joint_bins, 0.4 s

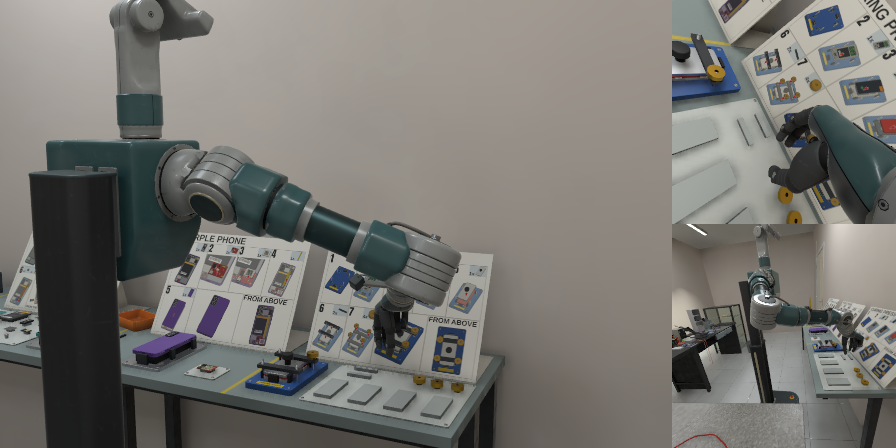R joints 38 64 -56 100 75 -43 -13, 518 -240 80, 0 0 -100, 76 65 0, 35, tips 15 22 124, 24 72 125, 6 72 125, -10 40 66, -21 39 60. Torso joints 851. Base. Camera -778 -863 561, 86 50 -14, 50 -87 0

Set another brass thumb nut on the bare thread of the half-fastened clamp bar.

124 125 137 82 183 121 46 92 128 128 128 128 128 128 128 128 128 128 128 128 128 128 128 128 128 128 128
